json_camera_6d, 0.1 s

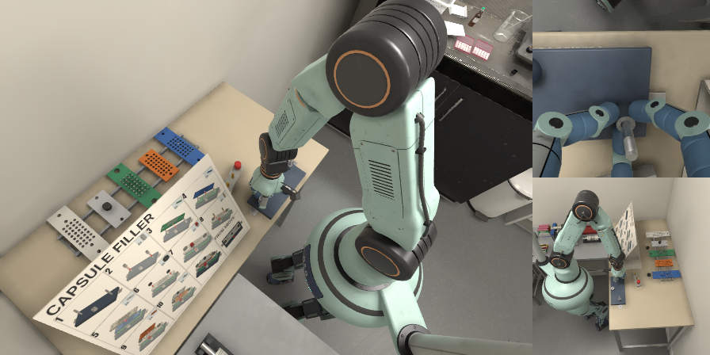R -11 64 849, -15 54 83, -90 27 -34, 12, tips 0 -11 147, 13 9 147, -13 8 146. Base. Camera 812, 13 -47 -87
{"arm": {"position": [-0.011, 0.064, 0.849], "rotation": [0.407, 0.796, -0.448, -0.901, 0.270, -0.340], "gripper": 0.012, "thumb": [0.000, -0.011, 0.147], "index": [0.013, 0.009, 0.147], "middle": [-0.013, 0.008, 0.146]}, "base": [0.000, 0.000, 0.000]}

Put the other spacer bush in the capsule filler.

{"arm": {"position": [-0.009, 0.059, 0.841], "rotation": [0.407, 0.796, -0.448, -0.901, 0.269, -0.340], "gripper": 0.021, "thumb": [0.000, -0.019, 0.146], "index": [0.019, 0.012, 0.147], "middle": [-0.019, 0.011, 0.146]}, "base": [0.000, 0.000, 0.000]}
